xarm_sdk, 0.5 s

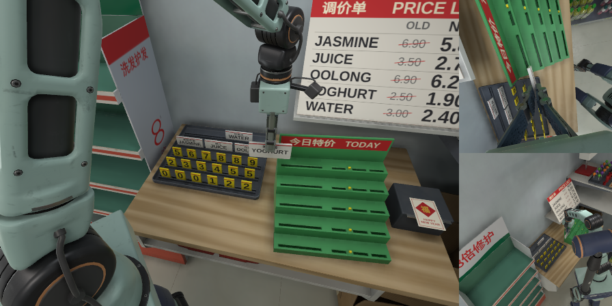R 481 134 240, 1 1 -100, -66 -75 -1, 5. Base. Camera 155 -230 658, 36 64 -68, 85 -53 -5
arm.set_servo_cartesian([480.9, 133.7, 239.9, -179.5, -0.1, -41.5])
arm.set_gripper_position(30)
base.move(0.0, 0.0, 0.0)

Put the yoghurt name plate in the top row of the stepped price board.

arm.set_servo_cartesian([547.1, 78.0, 220.8, -179.6, -0.1, -40.5])
arm.set_gripper_position(0)
